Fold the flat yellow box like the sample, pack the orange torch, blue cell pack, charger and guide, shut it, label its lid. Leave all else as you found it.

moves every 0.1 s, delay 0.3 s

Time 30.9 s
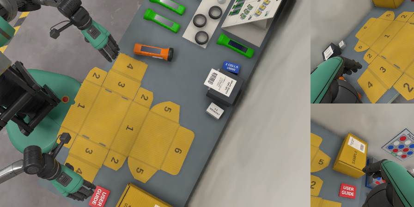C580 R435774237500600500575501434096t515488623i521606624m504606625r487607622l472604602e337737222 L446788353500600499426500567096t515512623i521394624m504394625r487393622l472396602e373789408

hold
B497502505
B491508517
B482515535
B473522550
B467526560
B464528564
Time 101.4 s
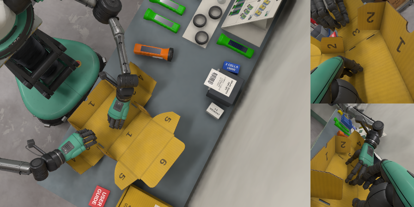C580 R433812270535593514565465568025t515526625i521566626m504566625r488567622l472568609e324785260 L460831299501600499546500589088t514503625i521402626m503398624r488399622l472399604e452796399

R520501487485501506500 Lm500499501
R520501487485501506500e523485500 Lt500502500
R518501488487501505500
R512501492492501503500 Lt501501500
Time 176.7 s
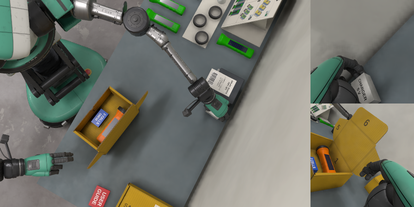C580 R411798252541591506590458511073t515503625i523591626m506591625r490541566l479539560e289780263 L562830299508600505420504559059t515492624i524417626m506418625r490460565l478461559e483772374

Lt500489499r500500497
Lm500507499l501500498
L500494501r500500497l500500498
L500486501l500500498
L500471500
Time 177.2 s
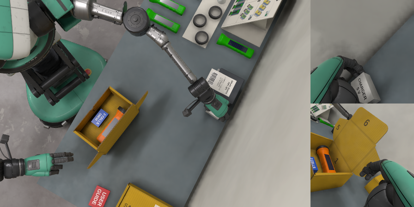C580 R411798252541591506590458511073t515503625i523591626m506591625r490541566l479539560e289780263 L562830299508600505420504559057t515491625i524418625m507419625r490460561l479460555e483772374

L500456500r500499497l500499498e500480500
L500459500
L499477501
hold
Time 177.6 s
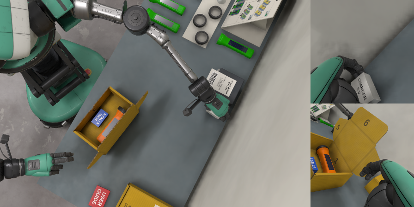C580 R411798252541591506590458511073t515503625i523591626m506591625r490541566l479539560e289780263 L562822299508600504420504559057t515491624i524418625m507419625r490460559l479460553e483768375

L501500500r499499499l500499499
hold
hold
L482490508500505501500r500499499
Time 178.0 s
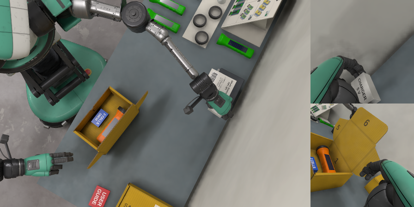C580 R411798252541591506590458511073t515503625i523591626m506591625r490541566l479539560e289780263 L562814299508600505420504559057t515491624i524418625m507419625r490459557l478459552e483765375

L464482517501511501500
L453476524501515501500
L450476525501516502500
L449477525501516502500e497495553
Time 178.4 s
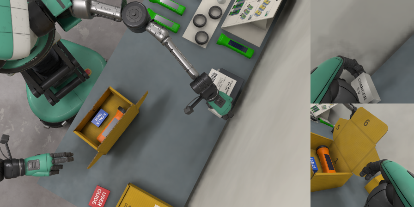C580 R411798252541591506590458511073t515503625i523591626m506591625r490541566l479539560e289780262 L558812300507600505422503563057t515491624i524418625m507419625r490458556l478458551e485763385

L449478525500516502500e494497550
L448481526500517501500
L448482528500518501500
L447486529500519500500
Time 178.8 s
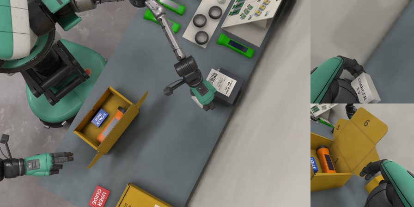C580 R411798252541591506590458511073t515503625i523591626m506591625r490541566l479539560e289780262 L539804310507600504437502578057t515491624i524419625m507419625r490457556l478458551e484761406

L447489530500519500500
L447491530500520500500
L448492529499520500500
L448494523499520500500
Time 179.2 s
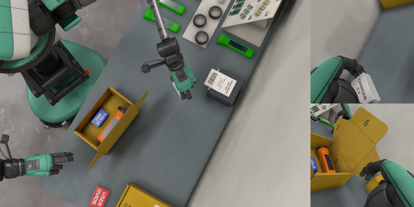C580 R411798252541591506590458511073t515503625i523591626m506591625r490541566l479539560e289780262 L518797321509600501458503591057t515491624i524419625m507419625r490457556l478458551e480765424

L449496516499520499500
L450499504500520500500
L452502494500519500500
L453505482501519501500
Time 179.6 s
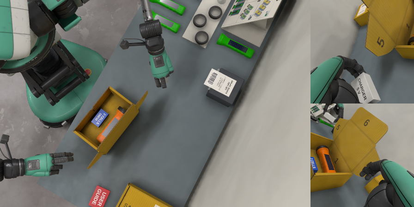C580 R411798252541591506590458511073t515503625i523591626m506591625r490541566l479539560e289780262 L496795332510599496487505599057t515491624i524419625m507419625r490457556l478458551e473770437

L455507473501519501500
L456509465501519501500e518485471
Re500498500 L456511462500518501500e518481465
L456511460500518501500
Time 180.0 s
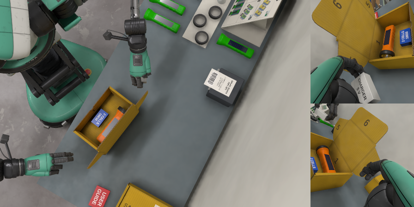C580 R411798252541591506590458511073t515503625i523591626m506591625r490541566l479539560e289780262 L479796328510599495510504599057t515491624i524419625m507419625r490457556l478458551e475769434

L457511460500518501500
L457510460500518501500
L457511461500518501500
L461516465500516501500e507491450
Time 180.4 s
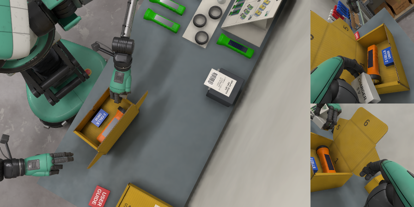C580 R411798252541591506590458511073t515503625i523591626m506591625r490541566l479539560e289779263 L459801311507600494537503593057t515491624i524419625m507419625r490457556l478458551e482762418

L467522469500513500500e504495456
L478533478499509500500e502502468
L487543487499506500500
L495540495
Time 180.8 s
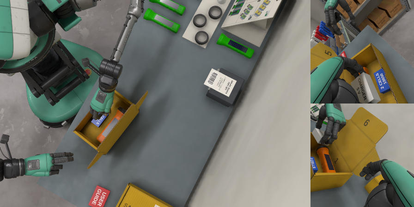C580 R411798252541591506590458511073t515503625i523591626m506591625r490541566l479539560e289779263 L444807297505600494557502582057t515491624i524419625m507419625r490457556l478458551e485758398

L499528499t501490500i500504500
L501514500t500496500i500502500m500502500
L500507501t500501500i500499500m500499500
L500503501t500501500
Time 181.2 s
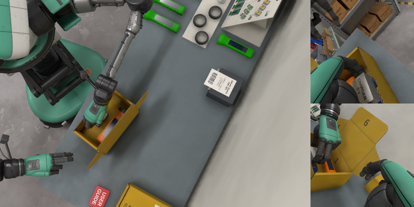C580 R411798252541591506590458511073t515503625i523591626m506591625r490541566l479539560e289779263 L440821294505600493561503579057t515491624i524419625m507419625r490457556l478458551e485762392

R500500499t500498500i500501500m500501500 Lt500501500i500498500m500498500
R508505485501504504500 Lt500502500i500497500m500498500
R517511466503510508500 L500498500t500504500i500495500m500495500r500500501
R524515452503514512500 L501494500t500507500i500492500m500492500r500503503l500501501
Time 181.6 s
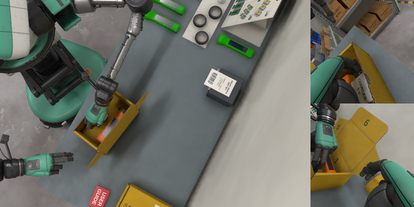C580 R411798252541591506590458511073t515503625i523591626m506591625r490541566l479539560e289779263 L440823294505600493561503579061t515493625i524417625m507417625r490457556l478458551e485763392

R525516448503516513500 L501488500t500504500r500502506l501502505
R525517450502516513500 L502474502500499501500r500501504l500501504
R525519453502516512500 L504460505499498501500t500499500i499500500m500499500r500500507l501501507e498486511
R530522459502515512500e550497490 L512458514499494501500t500497500i499502500m500502500
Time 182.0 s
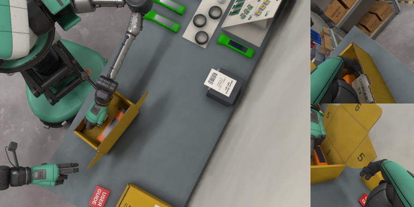C580 R419804235529596505596471495075t515501625i523592626m506592625r490541566l479539560e303782257 L440821294505600493561503579074t515499625i524409625m507410626r490460559l478460553e485762392

R536526467502515512500 L521468524499490502500t500500499i500501500m500501500
R543525473502516513500 L530480534498487503500t500499500
R546524477502516513500 L537488541497484504500m500499500
R534515485501511509500 L540491544497483504500
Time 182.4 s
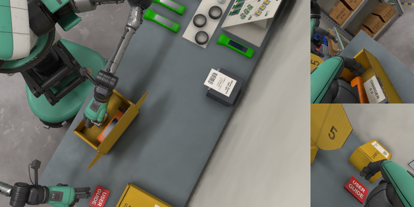C580 R429813218513599505596488475075t515501625i523592626m506592625r490541566l479539560e323782252 L445807299504600492554505584072t515497624i523410625m507410625r490460566l479461559e485759401

L539492544498482504500
R502500498 L538492544498482504500
L537492544498482504500
R500500500 L539492544497482504500
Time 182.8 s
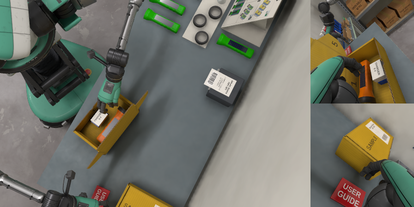C580 R442820212501600506592502461075t515501625i523592626m506592625r490541566l479539560e343780254 L458803313500599488537511592072t515497625i524410625m507409625r490460566l479461560e479766425

L539493543497483503500
L528495530499488502500e478514523
L512497513e492507507
L501499501e500503500
